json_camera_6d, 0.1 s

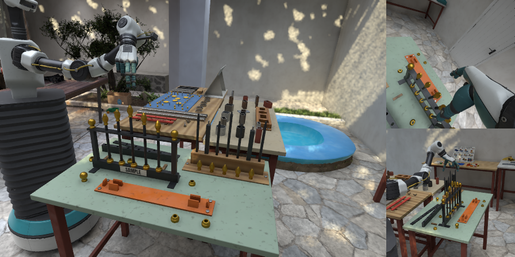R -238 -184 870, -6 92 38, 17 38 -91, 96, tips 15 -12 123, 24 105 124, 6 106 125, -10 40 67, -21 39 60. Base. Camera 585, 4 -93 -38
{"arm": {"position": [-0.238, -0.184, 0.870], "rotation": [0.984, -0.010, 0.180, 0.170, 0.380, -0.909], "gripper": 0.096, "thumb": [0.015, -0.012, 0.123], "index": [0.024, 0.105, 0.124], "middle": [0.006, 0.106, 0.125], "ring": [-0.010, 0.040, 0.067], "little": [-0.021, 0.039, 0.060]}, "base": [0.000, 0.000, 0.000]}

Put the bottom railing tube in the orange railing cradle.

{"arm": {"position": [-0.231, -0.167, 0.896], "rotation": [0.986, -0.004, 0.168, 0.157, 0.381, -0.911], "gripper": 0.078, "thumb": [0.015, 0.001, 0.124], "index": [0.024, 0.090, 0.125], "middle": [0.006, 0.093, 0.125], "ring": [-0.010, 0.040, 0.066], "little": [-0.021, 0.039, 0.060]}, "base": [0.000, 0.000, 0.000]}
